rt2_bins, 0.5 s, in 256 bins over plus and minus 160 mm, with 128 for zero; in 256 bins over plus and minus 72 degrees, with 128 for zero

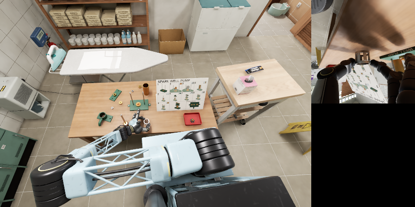R 422 217 847, 48 -60 -64, 83 54 11, 40, tips 0 -34 176, 30 116 164, 0 30 177, -30 113 167. Base. Camera 6 195 1880, 49 -7 -87, -15 -99 0

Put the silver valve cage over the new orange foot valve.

0 140 134 213 128 128 126 213 128 128 128 128 118 134 128 128 128 128 122 132 128 128 128
